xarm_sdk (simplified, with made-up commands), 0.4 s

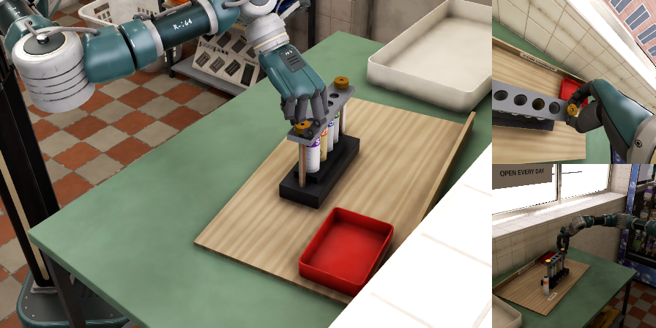R 603 -384 179, -2 0 -100, 67 -74 -1, 20, tips 17 29 124, 24 64 125, 6 65 124, -10 40 61, -21 40 55. Base. Camera 530 -1220 748, -3 79 -61, 100 -1 -5
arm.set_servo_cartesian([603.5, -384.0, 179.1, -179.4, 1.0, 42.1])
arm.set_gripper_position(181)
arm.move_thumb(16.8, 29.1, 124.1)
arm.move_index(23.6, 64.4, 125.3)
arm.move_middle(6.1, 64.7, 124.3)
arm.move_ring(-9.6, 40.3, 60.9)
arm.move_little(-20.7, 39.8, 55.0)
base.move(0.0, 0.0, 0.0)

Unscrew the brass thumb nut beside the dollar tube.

arm.set_servo_cartesian([604.2, -385.5, 178.2, -179.1, 0.5, 91.4])
arm.set_gripper_position(48)
arm.move_thumb(14.8, 43.2, 119.1)
arm.move_index(22.5, 57.6, 123.5)
arm.move_middle(6.2, 61.1, 123.0)
arm.move_ring(-9.6, 40.3, 57.9)
arm.move_little(-20.7, 39.7, 53.0)
base.move(0.1, -0.1, 0.0)
